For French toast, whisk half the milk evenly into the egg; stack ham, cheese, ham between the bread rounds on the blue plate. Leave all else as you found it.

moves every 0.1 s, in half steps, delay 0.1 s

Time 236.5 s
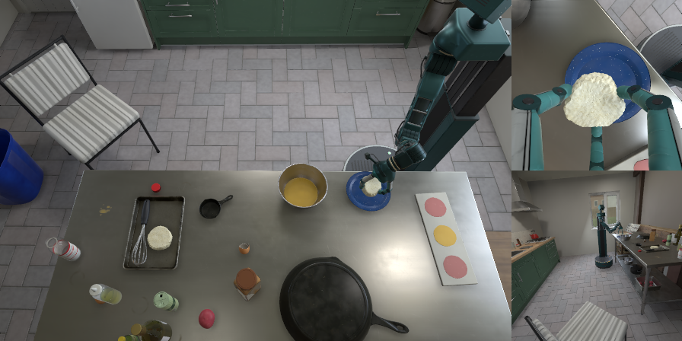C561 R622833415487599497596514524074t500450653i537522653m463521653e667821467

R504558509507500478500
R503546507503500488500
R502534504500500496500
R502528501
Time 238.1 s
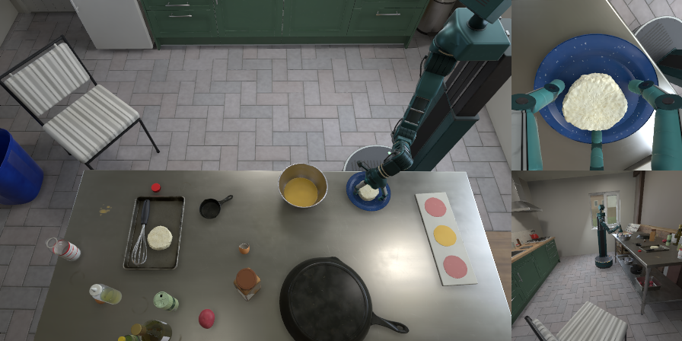C561 R623848417499600500597501524110t500436653i554531653m445531653e665824472

hold
hold
R500472500
R500446500499500502500
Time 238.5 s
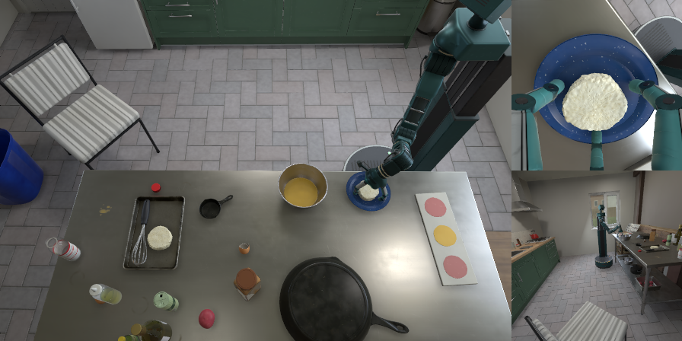C561 R623848417500600500597500524110t500436653i555532653m445532653e665824472

R500432500497500512500
R507436500495500523500t500505500i498499500m501499500
R529448492494494525500t500511500i494496500m506496500
R554464482496490521500t500513500i490494500m509495500
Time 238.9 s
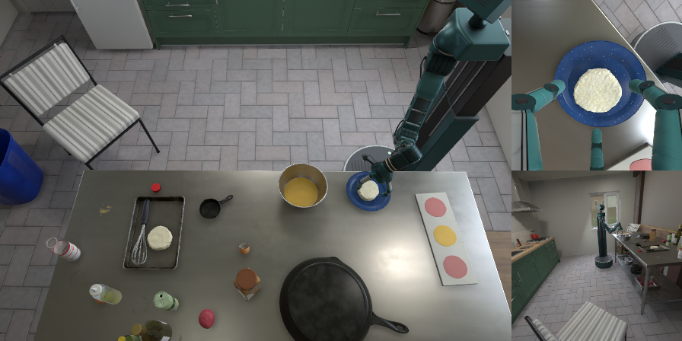C561 R624834417489599497596512524107t500439653i554531653m446531653e666822469

R582484471499484513500t500508500i490494500m509495500
R602500465500482504500t500504500i490494500m510494500
R613508463500480500500t500502500i490494500m510494500
R616508462500480500500t500505500i490494500m510494500
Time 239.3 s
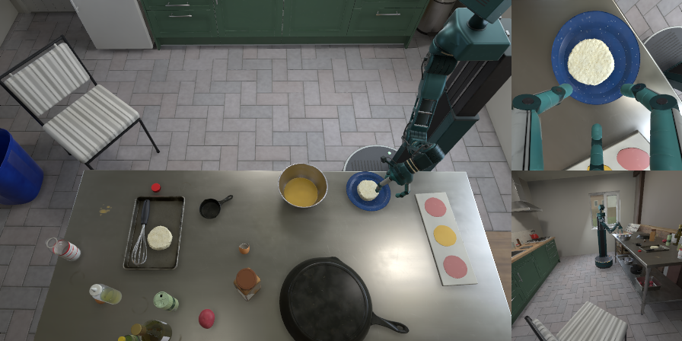C561 R641832411482598494592519534082t500450653i542524653m457525653e676824468

R616508462500482500500t500510500i489494500m511494500
R613506463500482500500t500512500i490494500m511494500
R613504463500478500500t500512500i495497500m505497500
R612502465500476500500t500506500i496498500m505497500
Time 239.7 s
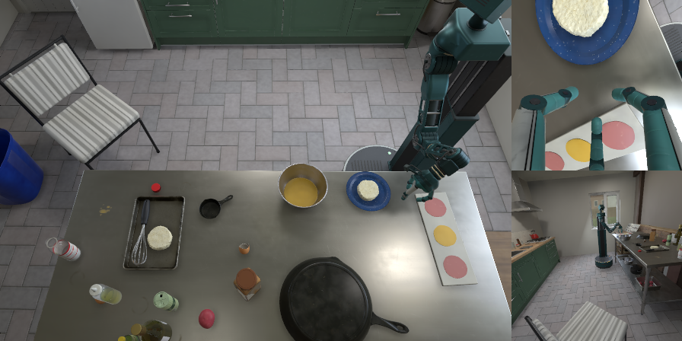C561 R665833403482598491586520547056t500461653i529517653m470518653e688824466

R602502470499478497500t500506500
R589502476499480497500t500503499i495497498m506497498
R563502483499486497500t500503500i499500500m501499500
R540500490499490497500
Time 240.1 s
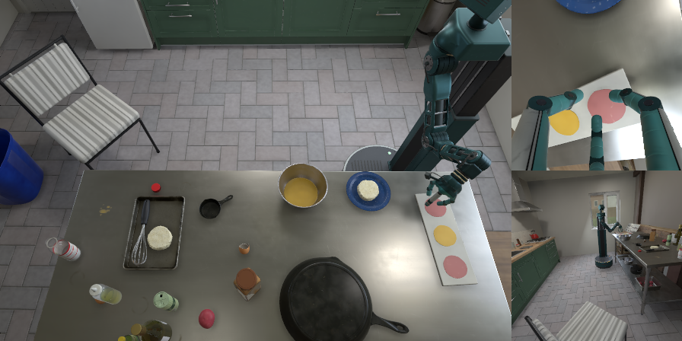C561 R685834397484598489578520559044t500468652i526515652m474515652e697822465

R518500495
hold
hold
hold
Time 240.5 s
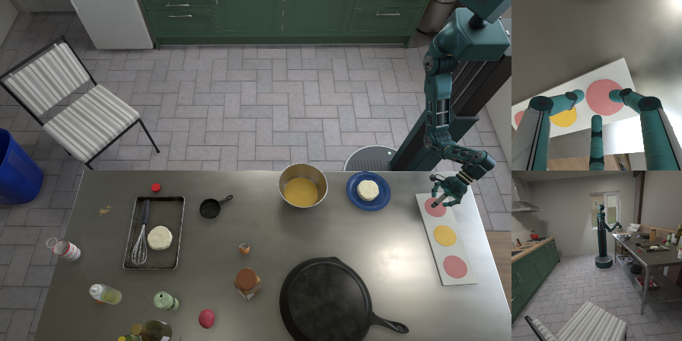C561 R689834396485598488576519562045t500469653i527515653m473515653e699821464

hold
R517526506508500491500
R535550513516500479500
R537560512517500477500
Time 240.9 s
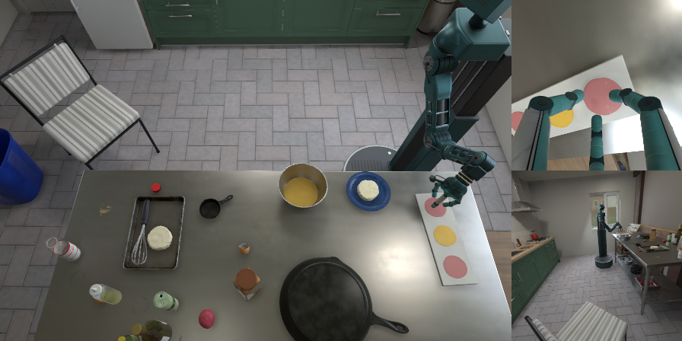C561 R691837397489599492577514562045t500469653i527515653m473515653e699821464

R530554509513500482500
R516542505508500491500
R505528503
R499514502
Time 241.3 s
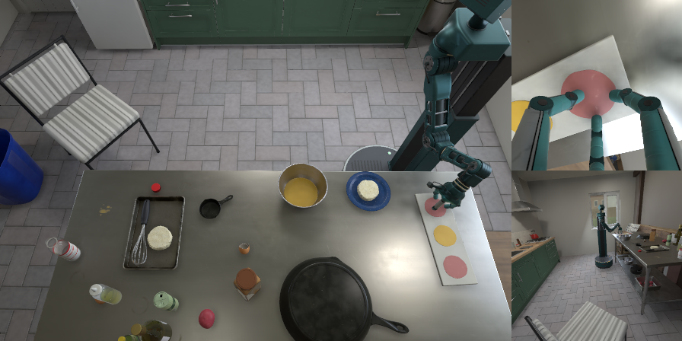C561 R697847398499600500578501563045t500469653i527515653m473515653e698822466

R499508502
Rt500507500i495497500m505497500
Rt500512500i490494500m510494500
Rt500513500i489494500m511494500
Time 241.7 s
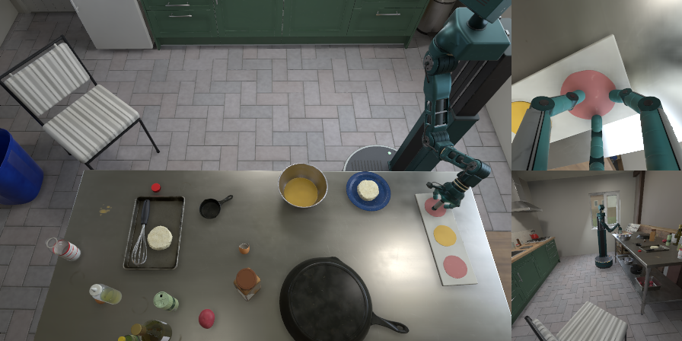C561 R697847398500600499578501563041t500472653i525515653m474515653e698822466

Rt500514499i489493499m512493499
Rt500506499i489494499m499500499
Rt500505500i495497500
Ri495497500
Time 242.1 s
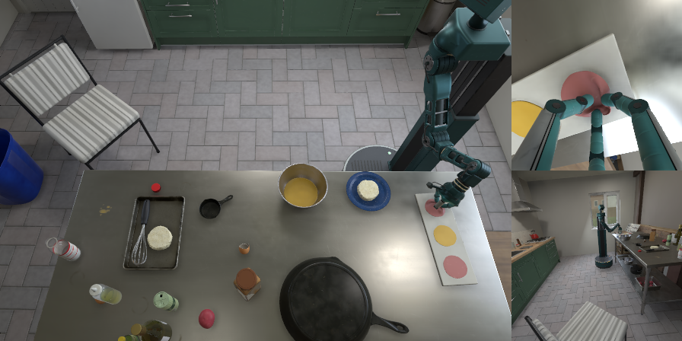C561 R697848398500600499578501563018t500485653i514508653m482511652e698822466

Rt500503498i496498497m507496498
Rt500509495i489494493m516491494
Rt500514492i484491489m522487490
Ri485491491
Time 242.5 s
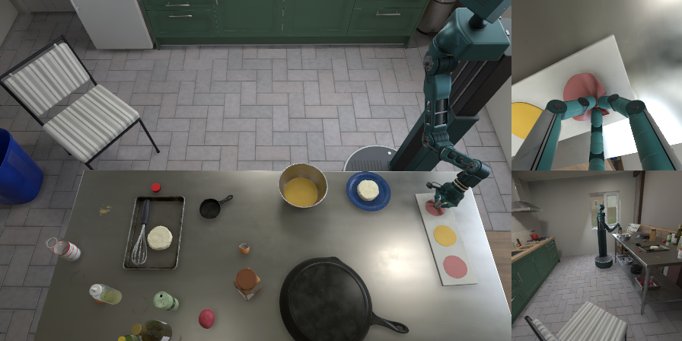C561 R696848398499600500578501563005t500490650i508505649m488507649e698823466

Ri487492492
hold
Rt500511495
R500504500
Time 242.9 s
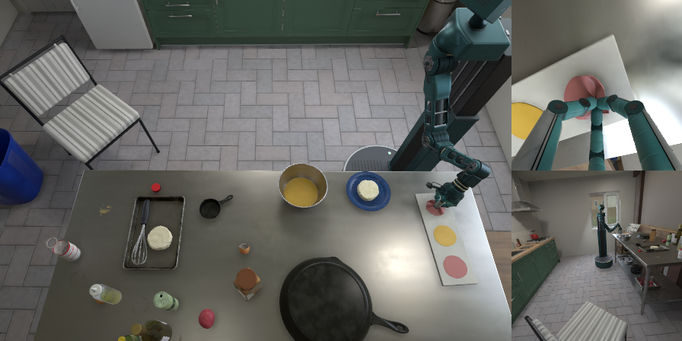C561 R696848399499600500578501563003t500491650i507504649m490506649e698823466

hold
Rt500511494i487492492m513492492
hold
hold
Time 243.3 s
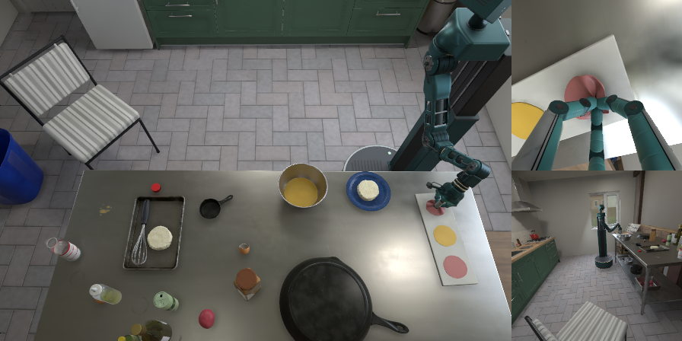C561 R696848398499600499578501563002t500492651i507504649m490506649e698823466

R502490501
R502472501
R500454500494500506500
R498444503490502512500m514492492
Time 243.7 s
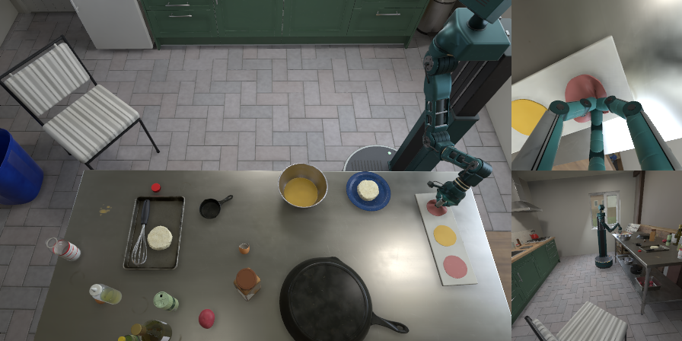C561 R697845399499600500578501563000t500493650i504502648m490506649e699822465

R487440513487504518500t500511494
R468444525486506522500i490494493
R438466541490512520500
R414490557493518515500
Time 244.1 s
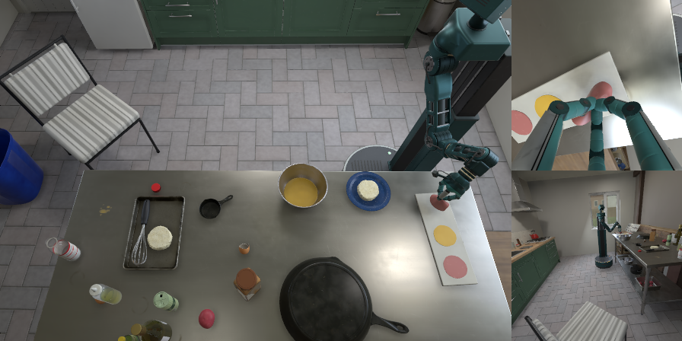C561 R692833402486598490579517559000t500492651i503502648m491505649e701822466

R403504567496522510500
R404506569499524509500
R407506572499526509500
R409508573501528510500t500513493
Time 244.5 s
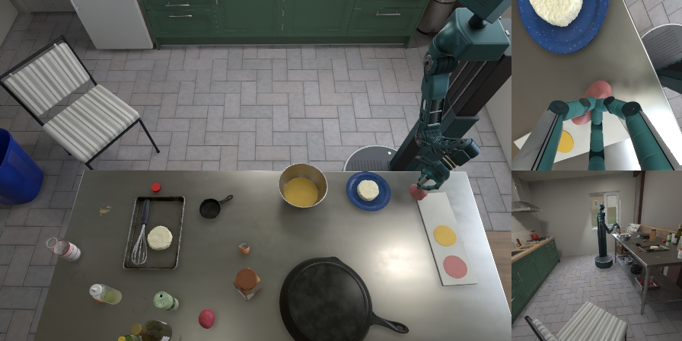C561 R672833415478597490586524545000t500491651i503502648m491505649e694828473

R411508576501528510500
R415508579502528508500
R417508582501530506500
R419506583501530506500
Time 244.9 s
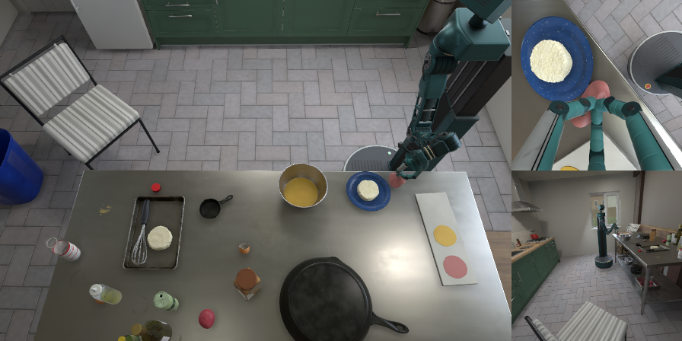C561 R654835431471596495592529528000t500491651i503502648m491505649e688833482

R422506586503532507500
R425506588503532507500
R429508593504534505500
R433506595504534505500
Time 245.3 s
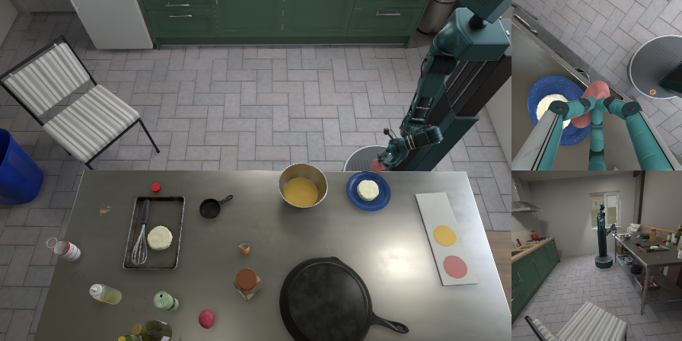C561 R638836450468595503594532507000t500491651i503502648m491505649e682836491

R436504597504536505500i491495494
R440504599504536505500
R446504601503536502500t500512493
R449504603503538502500
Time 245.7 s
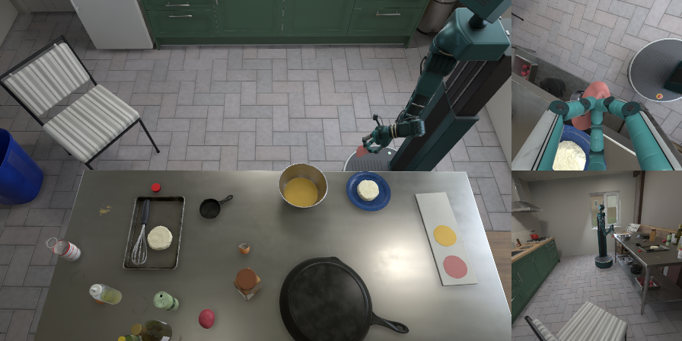C561 R625837470468594513593534484000t500491651i503502648m491505649e679838499

R453502608503540502500
R459502609504540500500t500513493
R465502611503540499500i490494494
R472500612503540499500
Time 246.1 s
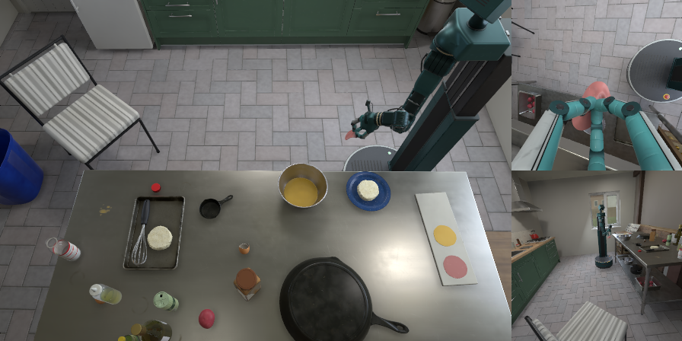C561 R616838493473594523585534459000t500491651i503502648m491505649e676839505

R478498614502540501500
R481498616500540500500i491495494m512493493
R488498616500540500500t500512494i492495495m511494494
R494494617500540500500i493496495
